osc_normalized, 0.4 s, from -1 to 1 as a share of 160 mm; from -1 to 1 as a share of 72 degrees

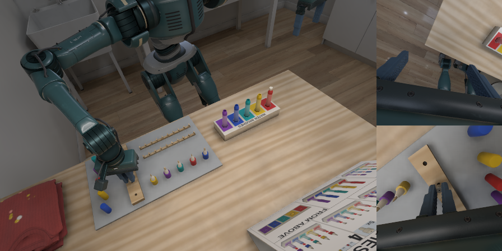R 414 -514 50, 0 -1 -100, -52 -85 1, 10. L 463 278 244, 0 0 -100, 0 -100 0, 110. Base. Camera 829 -492 640, -57 32 -75, 62 77 -14

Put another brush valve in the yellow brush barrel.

[0.071, 0.436, 0.247, 0.000, -0.003, 0.036, 1.00, 0.000, 0.000, 0.000, 0.000, 0.000, 0.000, -1.00, 0.000, 0.000, 0.000]
